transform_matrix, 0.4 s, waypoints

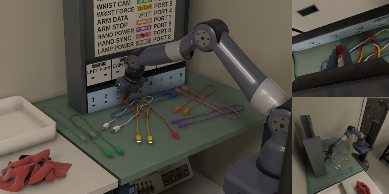R 749 125 44, 44 -1 -90, -1 -100 0, 16. Base. Camera -599 1120 795, 71 -58 -40, -63 -78 2
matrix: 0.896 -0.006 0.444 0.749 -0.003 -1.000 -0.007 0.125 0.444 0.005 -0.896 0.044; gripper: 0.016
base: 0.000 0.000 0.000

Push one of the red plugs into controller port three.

matrix: 0.894 -0.011 0.447 0.763 -0.012 -1.000 0.000 0.124 0.447 -0.005 -0.895 0.043; gripper: 0.000
base: 0.000 0.000 -0.001
